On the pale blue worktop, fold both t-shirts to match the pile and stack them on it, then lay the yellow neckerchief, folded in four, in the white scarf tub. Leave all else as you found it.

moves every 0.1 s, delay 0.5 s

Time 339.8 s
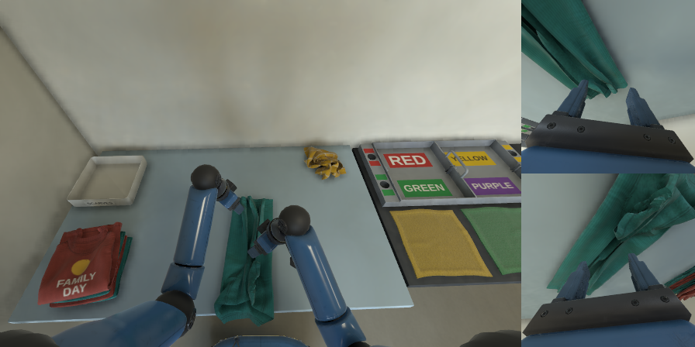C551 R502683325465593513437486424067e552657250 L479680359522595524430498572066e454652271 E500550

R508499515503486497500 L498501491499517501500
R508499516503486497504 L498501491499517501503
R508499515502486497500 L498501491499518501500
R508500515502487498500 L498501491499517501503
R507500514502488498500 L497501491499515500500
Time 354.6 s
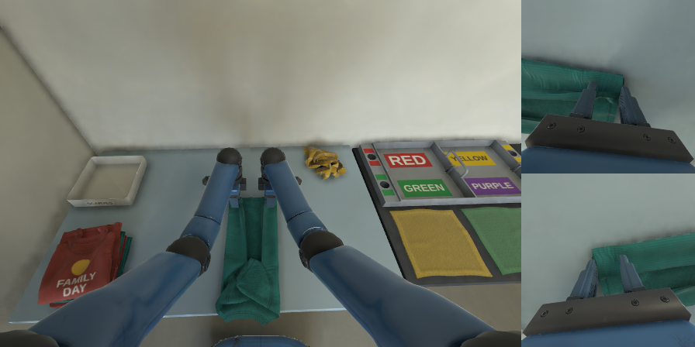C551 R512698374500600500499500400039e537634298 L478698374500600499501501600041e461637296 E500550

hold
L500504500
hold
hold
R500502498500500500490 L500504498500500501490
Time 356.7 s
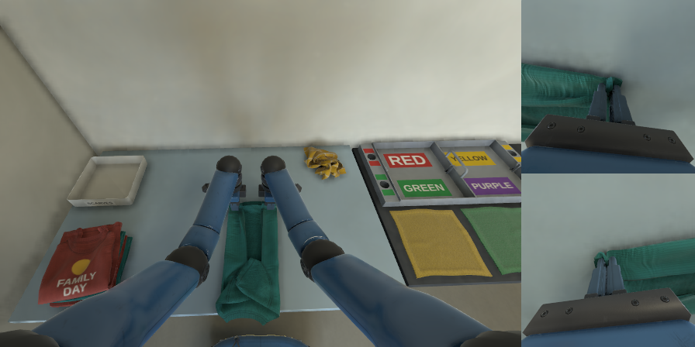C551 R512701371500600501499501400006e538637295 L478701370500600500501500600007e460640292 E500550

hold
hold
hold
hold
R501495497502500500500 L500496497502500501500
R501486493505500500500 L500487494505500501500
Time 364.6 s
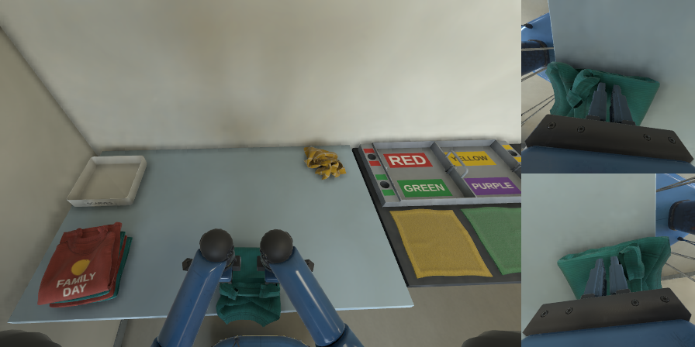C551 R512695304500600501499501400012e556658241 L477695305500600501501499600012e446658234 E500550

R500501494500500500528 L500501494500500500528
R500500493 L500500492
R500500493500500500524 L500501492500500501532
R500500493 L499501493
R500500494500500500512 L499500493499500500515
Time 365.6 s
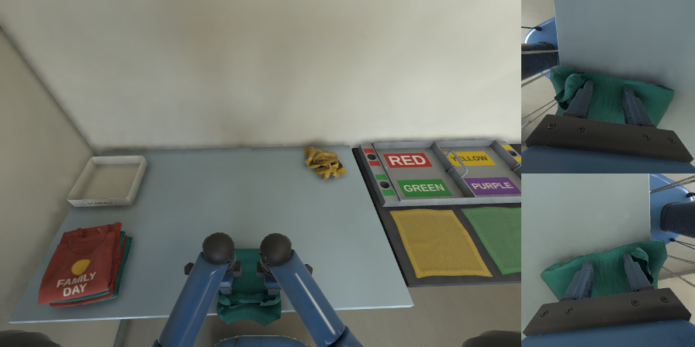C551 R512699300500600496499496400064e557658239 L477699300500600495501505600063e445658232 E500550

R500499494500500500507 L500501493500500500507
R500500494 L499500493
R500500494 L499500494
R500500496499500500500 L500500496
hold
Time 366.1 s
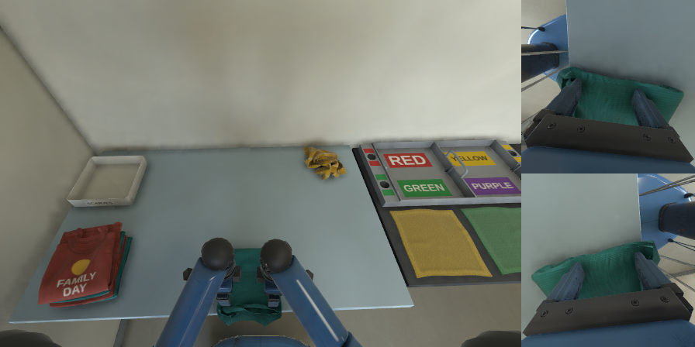C551 R512699297500600496499496400087e558658237 L477699297500600495501505600087e444657230 E500550

L500501499
hold
hold
hold
hold
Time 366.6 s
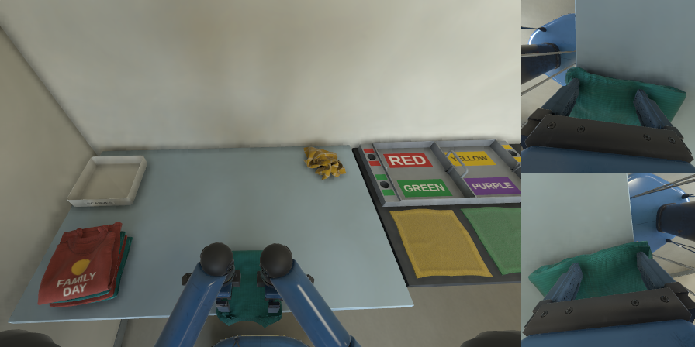C551 R512699294500600496499496400094e560658235 L477699295500600496501504600094e443657227 E500550

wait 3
R500501498502500500500 L500501498501500500500
R500502495503500500500 L500502495502500500500
R500501491 L500502491502500500500
R500500489 L500501489
R500501488 L499501488
R500501488 L499501488
R500500489 L500501489
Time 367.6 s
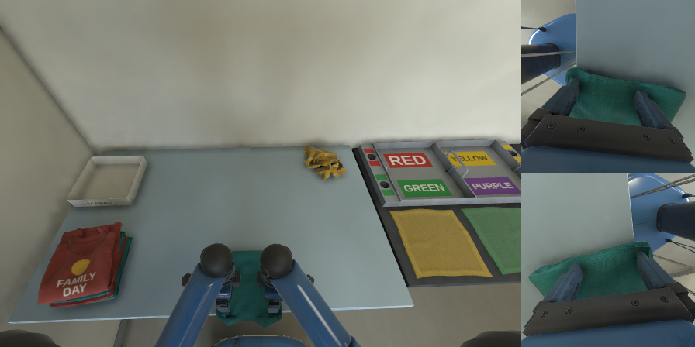C551 R512699293500600497499497400094e561658234 L477699294500600497501503600094e442657225 E500550

R500500491 L501500490
R500500493 L500500492
R500499495500500500500 L500500495
R500494498502500500500 L500495498502500500500
R500488501504500500500 L500488500504500500500
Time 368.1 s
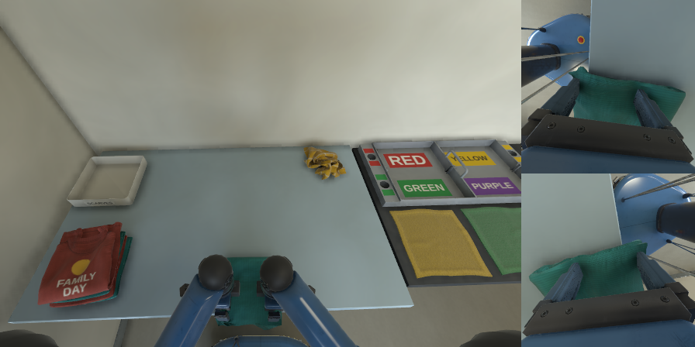C551 R512699287500600499499499400094e565657231 L477699288500600499501501600094e438655220 E500550

R500483502507500500500 L500482502507500499500
R500479503510500500500 L500478503509500499500
R499477502511500500500 L501478502510500500500
R500479502510500500500 L500480502511500500500
R500482502509500500500 L500482502510500500500
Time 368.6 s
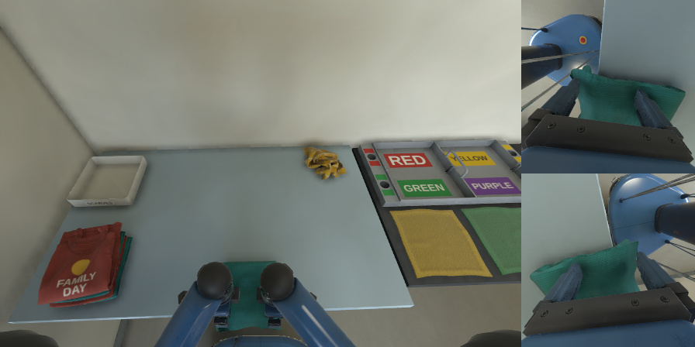C551 R512698285500600500499500400094e567657229 L477698285500600500501500600094e436655218 E500550

R500485501508500500500 L500485501508500500500
R500490501506500500500 L500490501506500500500
R500494501504500500500 L500493501504500500500
R500497500502500500500
hold
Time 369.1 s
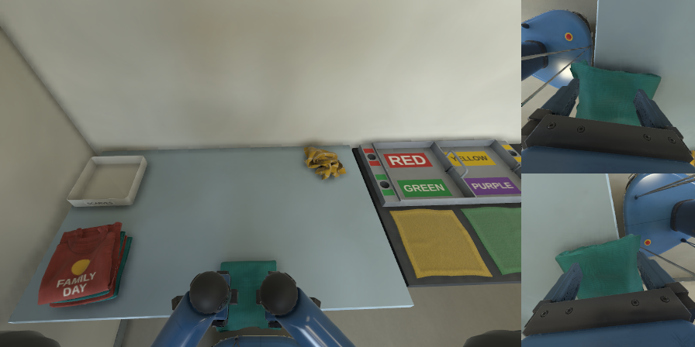C551 R512687286500598517499517402094e570656229 L477687286500598517501483598094e430653216 E500550

hold
hold
hold
B496500500
B487501502
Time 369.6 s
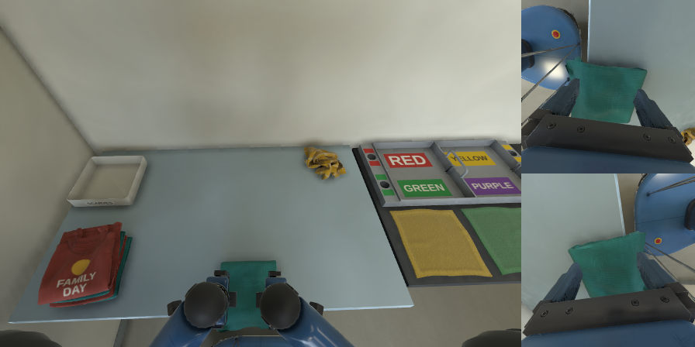C551 R512682286500596527499527404094e573656229 L477682287500596527501473596094e427652215 E500550

R500499499 L500499499501500500500 B474502503
B462503504
B452504505
B444504507
B440504507
B439505507
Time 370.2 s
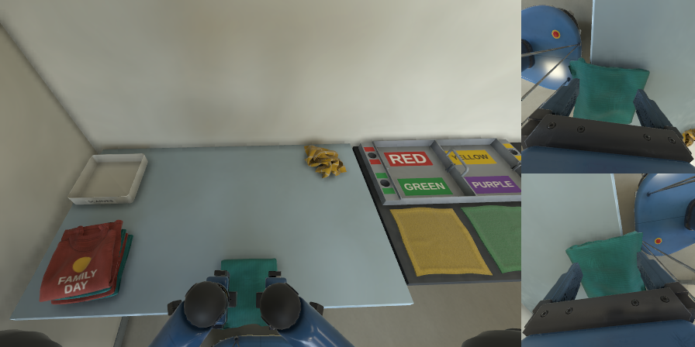C551 R511682285500596527499527404094e572656226 L477682286500596527501473596094e426651212 E500550

B442505507
B446504506
B454503505
B464503504
B475502503
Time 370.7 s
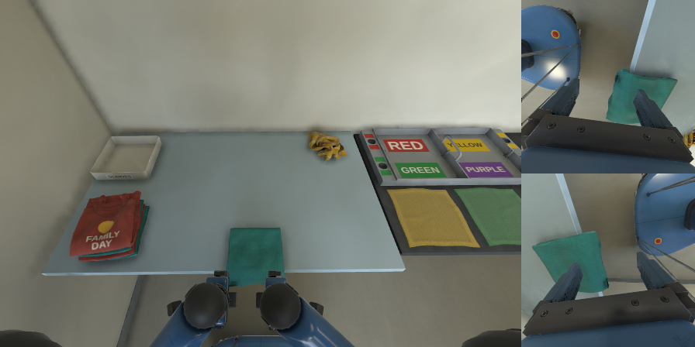C551 R512682287500596527499527404094e573656232 L477682287500596528501472596094e427652219 E500550

B488501501
hold
hold
hold
hold
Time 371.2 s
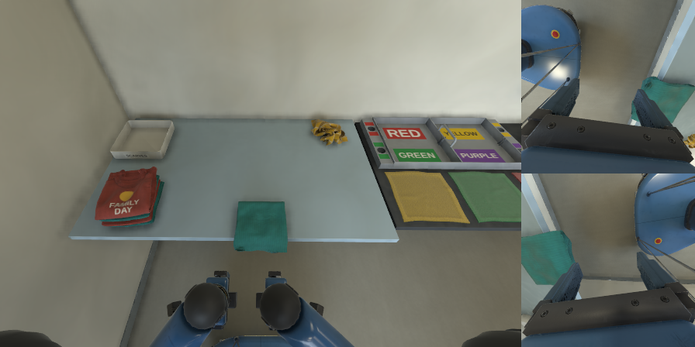C551 R512682287500596528499528404094e573656230 L477682288500596528501472596094e426652216 E500550

hold
hold
hold
hold
hold
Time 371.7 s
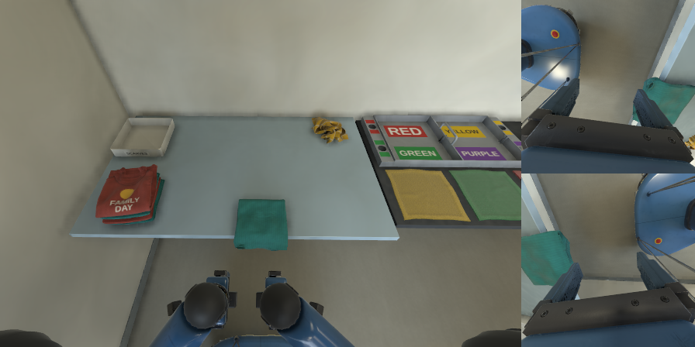C551 R512682286500596527499527404094e572656228 L477682286500596527501473596094e426652214 E500550

hold
R500503499e500503500 L500503499e500503500
R500510499e500511500 L500510499e500511500
R500518500e500518500 L500518500e500518500
R500521501e500521500 L500521501e500521500
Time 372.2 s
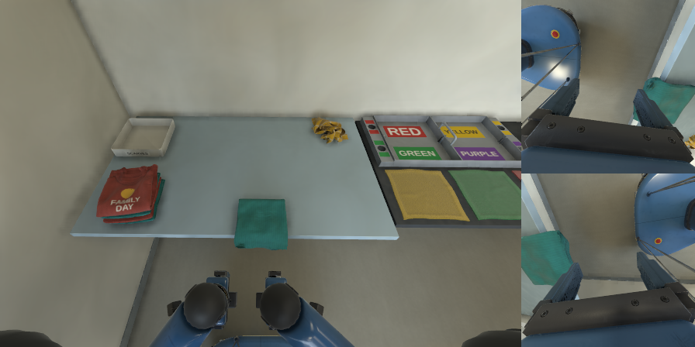C551 R512682286500596527499527404094e572656228 L477682287500596528501472596094e426652214 E500550

R500518501e499520500 L500518501e501520500
R500511500e499514500 L500511500e500514501
hold
hold
hold
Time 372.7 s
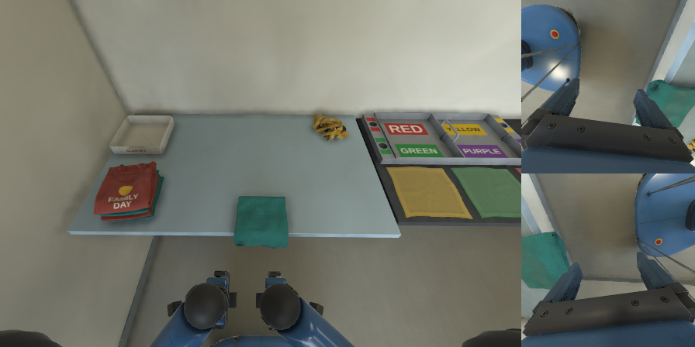C551 R512682287500596527499527404094e573655229 L477683287500596528501472596094e426650215 E500550

hold
hold
R503502509504500500500 L502502509504500500500
R506504518508500500500 L505504518508500500500
R509506526512500500500 L508505526512500500500
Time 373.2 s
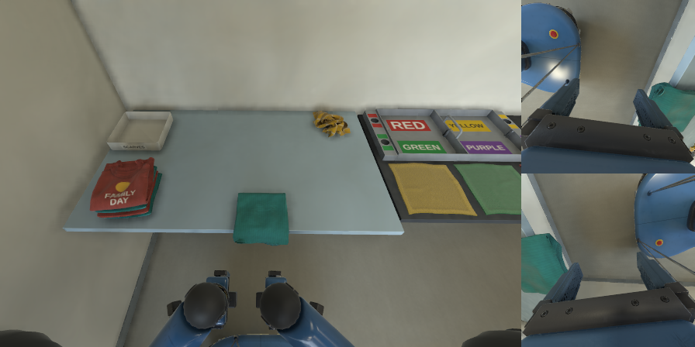C551 R512682287500596527499527404094e572656229 L477682287500596528501472596094e426652215 E500550

R511507533516500500500 L509507532516500500500
R511507534517500500500 L509508533517500500500
R510507532518499500500 L508507531517499500500
R509507528518500500500 L507506528517499500500
R507506525518500500500 L506506525517500500500
R505506521517500499500 L505506521518500499500
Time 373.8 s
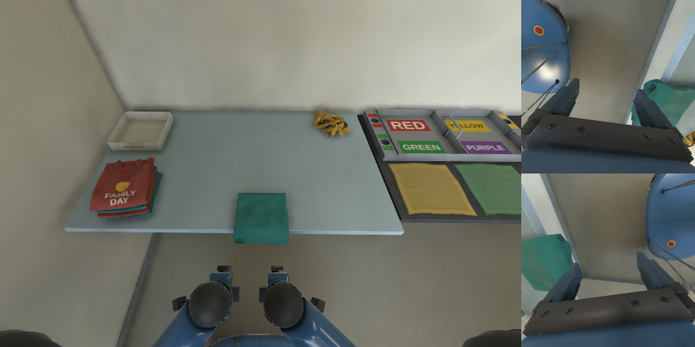C551 R515684296500591540499540409094e575655225 L480684296500591541501459591094e427652216 E500550

R504506516517500499500 L504506516518500499500
R503506512517500500500 L503506512517500500500
R501506509517499500500 L502506509517500500500
R500506508517499500500 L502506508517500500500
R500506507517500500500 L502506507517500500500
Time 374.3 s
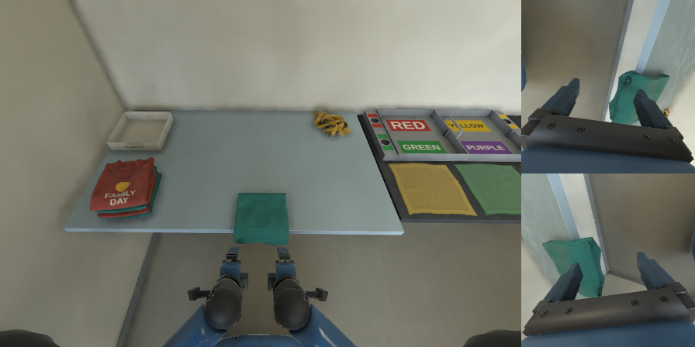C551 R519688310500576565499565424094e579653220 L483688310499576565500435576094e426652218 E500550

R501505507517500500500 L502505507517500500500
R500505506517500500500 L502505506517500500500
R500505505517500501500 L502505505517500500500
R501504504517500500500 L501504504517500500500
R501504504517500500500 L501504504517500500500
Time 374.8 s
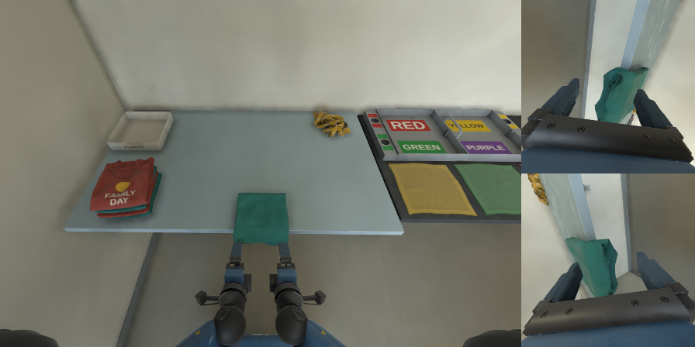C551 R520691317500551586501586449094e584651219 L485691317499551586500414551094e422651219 E500550

R500504503517500500500 L501504503516500500500
R500504502515500500500 L501504502515500500500
R499503501513500500500 L500503501513500500500
R500503500510500500500 L500502500510500500500
R500502500506500500500 L500502500506500500500
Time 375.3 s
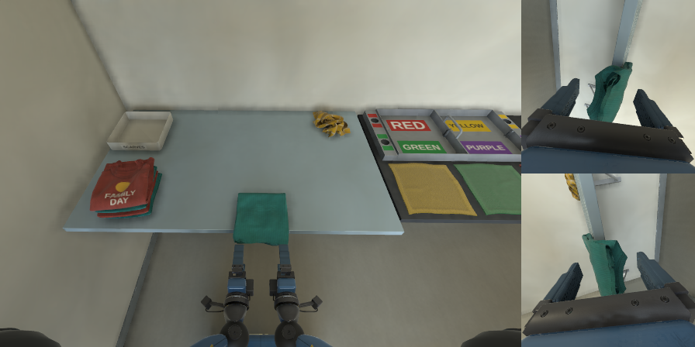C551 R521694320500517598501598483094e582653223 L486694321500517599500401517094e424653224 E500550

R500501500503500500500 L500501500503500500500
hold
hold
hold
R500501500503500500500 L500501500503500500500
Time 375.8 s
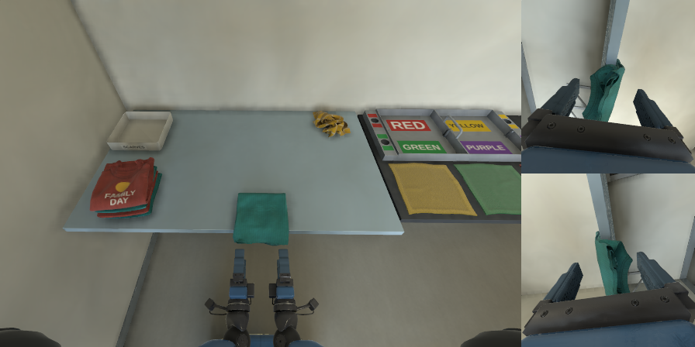C551 R521696321500494600500600506094e576655227 L486696321500494600500400494094e430655228 E500550

R500503501506500500500 L500503501506500500500
R500504503509500500500 L500504503509500500500
R500504504511500500500 L499504504511500500500
R499503505512500500500 L500503505512500500500
R499502507512500500500 L500502506512500500500
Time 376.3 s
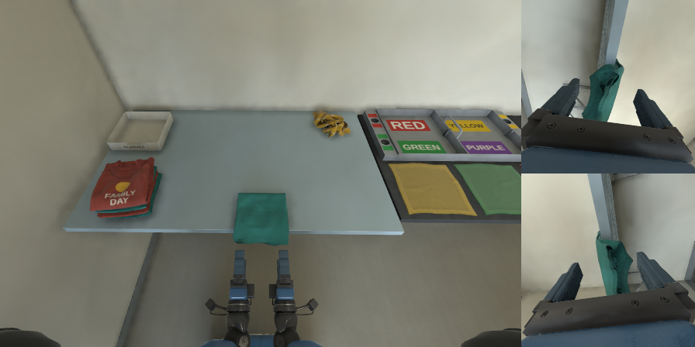C551 R521697321500489599500599511094e575655228 L486697321500490599500401490094e432656229 E500550

R499500508511500500500 L500500508511500500500
R500498509509500500500 L500498510510500500500
R500498512506500500500 L500497512506500500500
R501498515503501500500 L500497515503500500500
R500496517502501500500 L500497516
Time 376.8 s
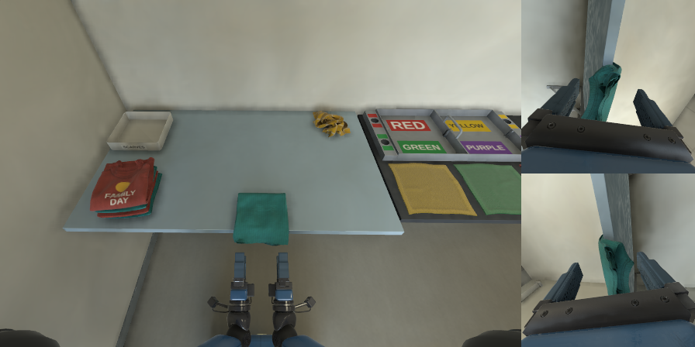C551 R520699324500469595500595531094e563658235 L486699323500469595500405469094e443658235 E500550

R500495516501500500490 L500495516501500500490
R500492514 L500492514
R500489511499500500467 L500490511499500500467
R500487508498500500500 L500488508497500500500
R500487506497500500460 L500487507497500500460
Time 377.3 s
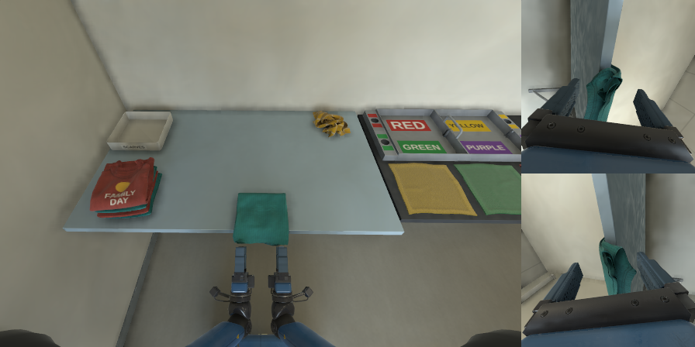C551 R520697331500459591501591541094e554658242 L486697331500459591500409459094e452658243 E500550

R500490507496500500460 L500490507496500500460
R500496508496500500460 L500496508496500500460
R500501507497500500500 L500501507497500500490
R500504504498500500500 L500504504498500500490
R500504502 L500503502499500500490
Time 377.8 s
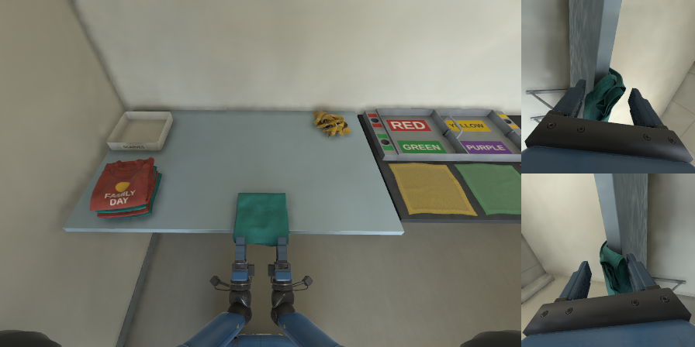C551 R520691337500461592500592539048e557658239 L486692337500461592500408461060e449658240 E500550

L500502501500500500490
L500503502499500500490
R500501502499500500490 L500502504499500500490
L500500502500500500491
L500501499500500500494
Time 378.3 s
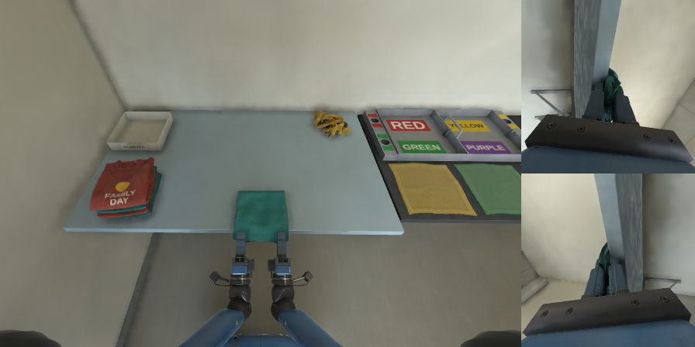C551 R520692340500465594500594535012e557658239 L486691340500465594500406465025e448658239 E500550

L500504501499500500490
L500500502499500500490
L500500502499500500490
L500500501500499500493
L500501500500500500493
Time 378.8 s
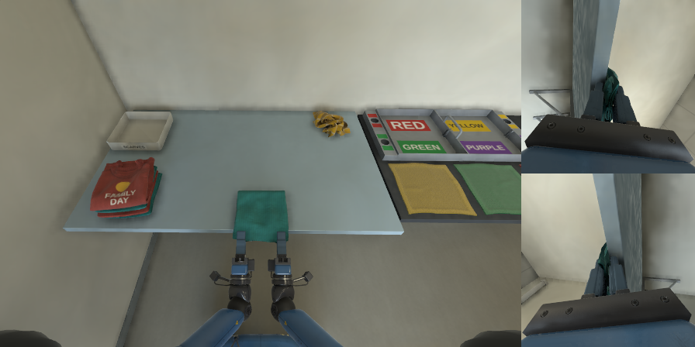C551 R520692340500466594500594534011e558658239 L486692340500465594500406465024e448658240 E500550

L500501500500500500494
L500501500499500500495
L500501501499500500495
L500501500500500500495
hold
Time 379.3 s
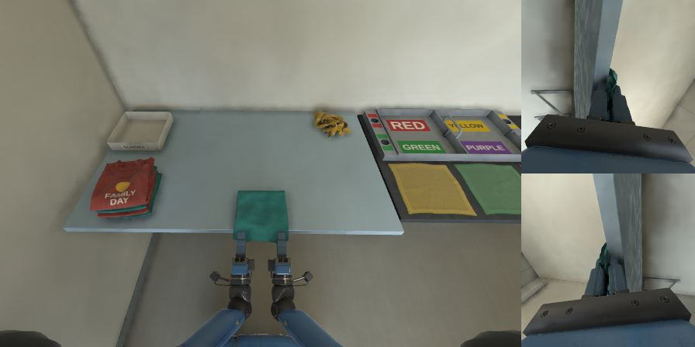C551 R520692340500466594500594534011e558658239 L486691340500465594500406465010e449658239 E500550

hold
hold
hold
R500494502497500500500 L500495501496500500500
R501487503493500500500 L500488502492500500500
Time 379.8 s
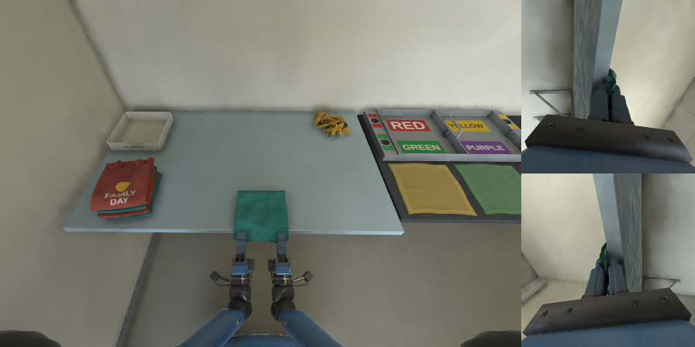C551 R520692340500466594500594534011e558658239 L486691340500465594500406465010e449658239 E500550

R500478504490500500500 L499480502488500500500
R500472505487500500500 L499474504487500500500
R499471507486500500500 L500474506486500500500
R500476506486500500500 L500477507485500500500
R500477507486500500500 L500478507485500500500
R500477508485500500500 L500477507486500500500
R500477506485500500500 L500476506486500500500
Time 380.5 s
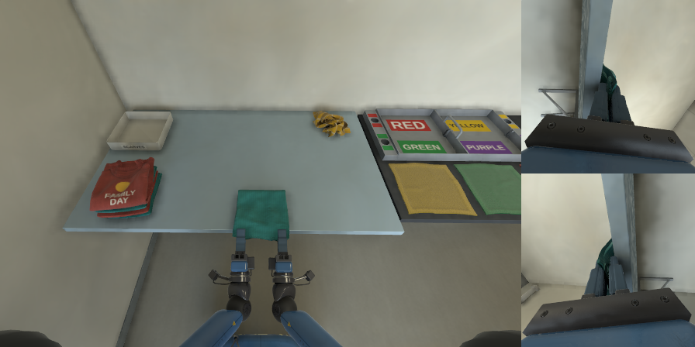C551 R520685341500478598500598522011e565657229 L486685341500479598500402479010e440657230 E500550

R500476504486500500500 L500476504485500500500
R500473502486500500500 L500474502485500501500
R500471501486500500500 L500471502486500501500
R499471501486500500500 L500471501486500500500
R499472500486500500500 L501472500486500500500
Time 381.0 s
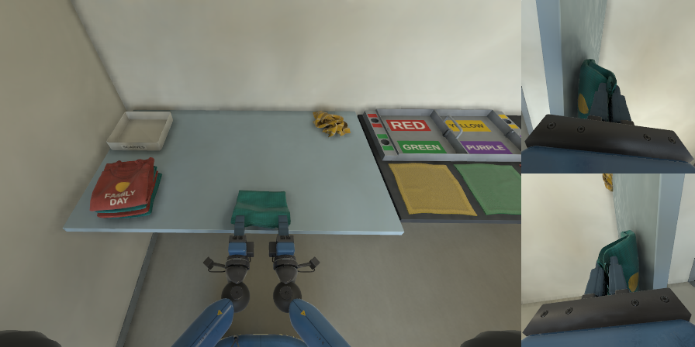C551 R520673344500503600500600497011e569656224 L486673344500503600500400503010e437656225 E500550

R500473498486500500500 L501473498486500500500
R500475495486500499500 L501474495486500500500
R499479485488500499500 L500478485488500500500
R499483476491500500500 L500483476491500500500
R500487473493500500500 L500488473493500500500
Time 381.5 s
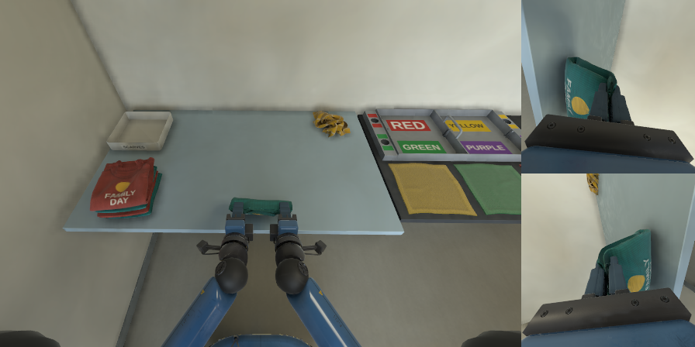C551 R520657346500529596499596471010e566656226 L486658346500530596500404530010e439657227 E500550

R501491475495500500500 L500491475495500501500
R500495481496500500500 L500495482496500501500
R500498488 L500498488497500500500
R500499495 L500499494
hold
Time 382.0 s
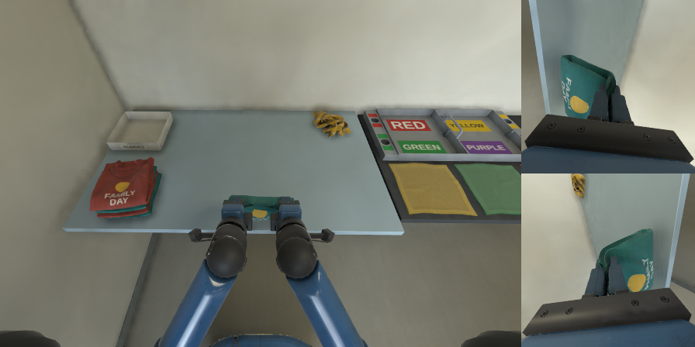C551 R520644337500551586500586449010e561658234 L486644338500551586500414551010e445658234 E500550

R500500500499500500500
hold
hold
hold
R500498500 L499498500
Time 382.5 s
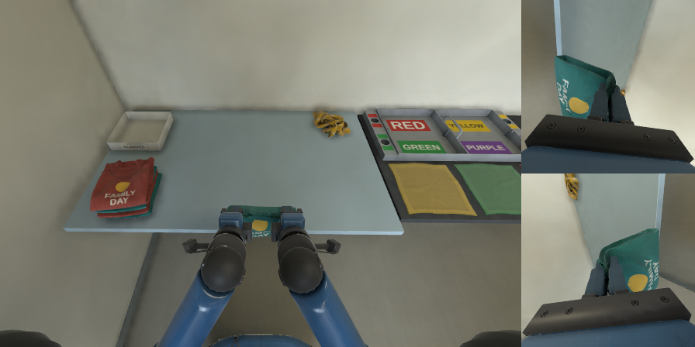C551 R520642330500555583500583445010e562658233 L486642330500556583500417556010e444658234 E500550

R500494500e501494499 L499494500e500494500
R500488500e501487499 L500488500e500487500
R500483499e501481499 L500483500e500482500
R500478499e499480501 L500478499e501480502
R500474500e497480503 L500474499e503480504
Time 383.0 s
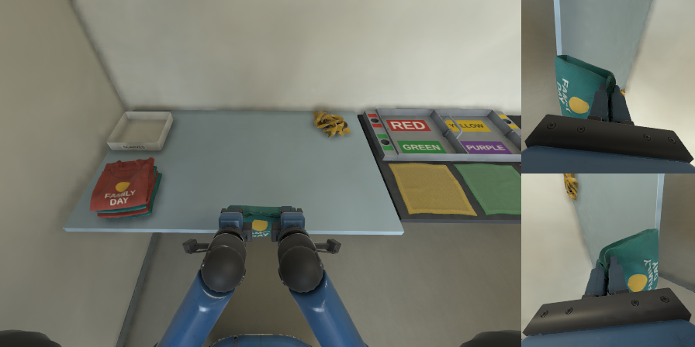C551 R520642330500556583500583444010e562658234 L486642330500556583500417556010e444658234 E500550

R500476500e498480502 L500476500e503480503
R500480500e500480500 L500480501e501480501
R500480500e500480500 L500481500e500480500
R500479500e500480500 L500480499e500480500
R500479500e500480500 L500479499e501480501
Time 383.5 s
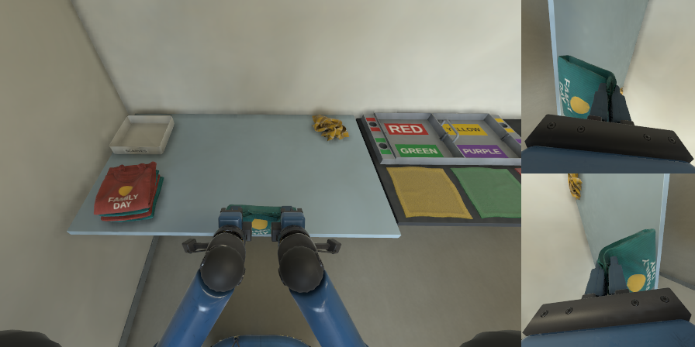C551 R520641330500556583500583444010e561658234 L486641330500556583500417556010e444658234 E500550

R500481500e501480499 L500480500e500480500
R500481500e501480499 L500481500e500480500
R500480500e500480500 L500481500e500480500
R500479500e500480500 L500480500e501480501
R500479500e500480500 L500479500e501480501
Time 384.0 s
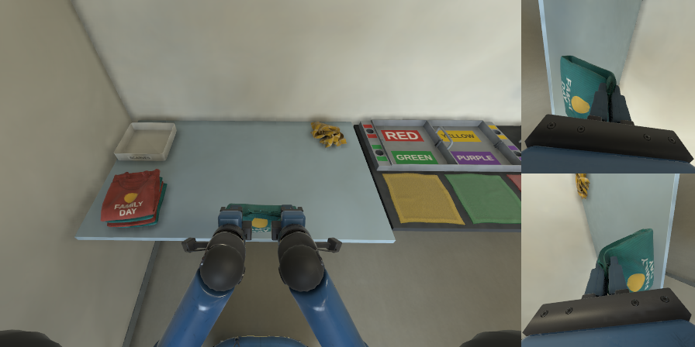C551 R520640330500556583500583444010e561658235 L486640330500556583500417556010e445658235 E500550

R500481500e501480499 L500480500e500480500
R500480499e501480499 L500480500e500480500
R500479499e500480500 L500480500e500480500
R500480500e500480500 L500480500e500480500
R500484500e502480497 L500484500e498480498
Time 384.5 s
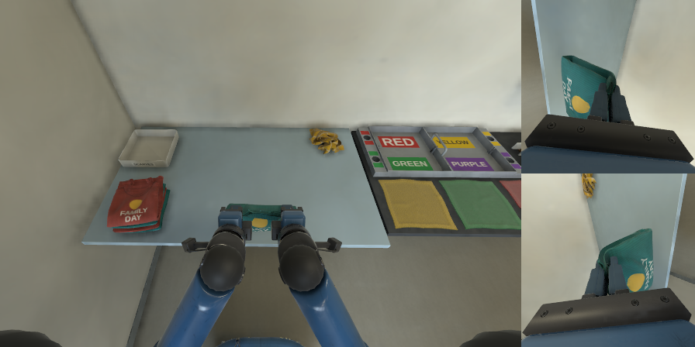C551 R520640330500556583500583444010e561657235 L486640330500556583500417556010e445657235 E500550

R500490500e504483496 L500490499e497483496
R500496500e502492497 L500495499e498492498
hold
hold
hold
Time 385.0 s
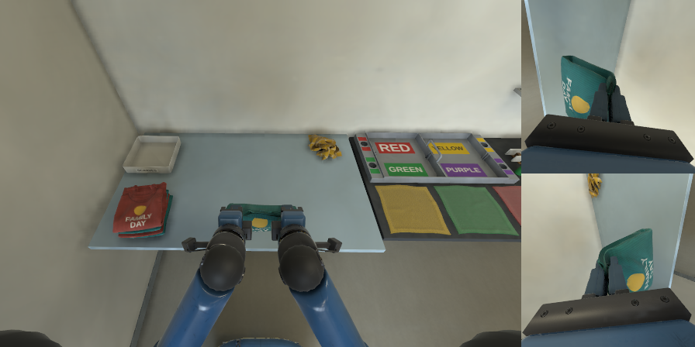C551 R520641330500556583500583444010e561657234 L486641330500556583500417556010e445657235 E500550

R500499500
hold
hold
hold
L500500500
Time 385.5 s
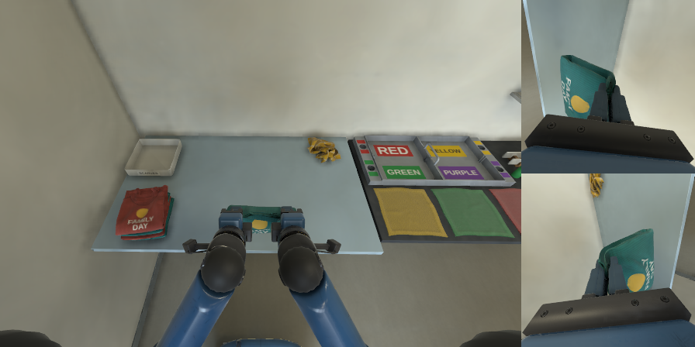C551 R520642330500556583500583444010e562658233 L486642330500556583500417556010e444658234 E500550

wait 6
B503503502
B508509505
B514516508
B519522512
B524528515
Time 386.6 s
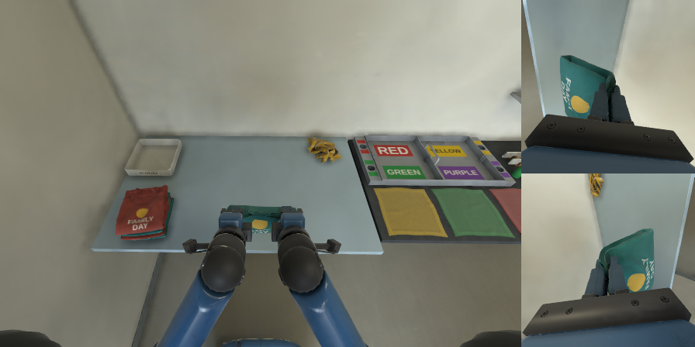C551 R520642330500556583500583444010e562658233 L486642330500556583500417556010e444658234 E500550

B528533517
B532537519
B535541522
B537543524
B538545524
